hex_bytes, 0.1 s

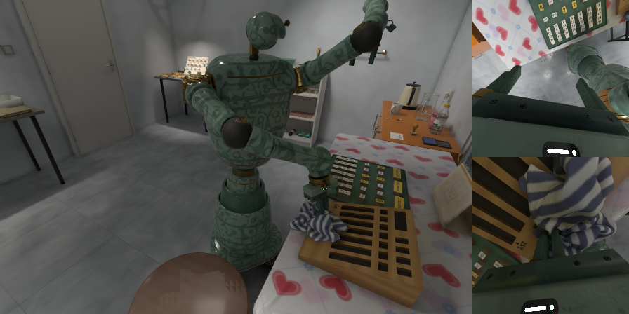R 314 568 623, 23 96 -13, -92 17 -35, 8. L 566 116 1096, 0 100 0, -91 0 -41, 110. Base. Camera 1369, 0 48 88, 100 1 0

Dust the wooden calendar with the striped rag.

85C870802800800800F3B800800800800800800000800800800
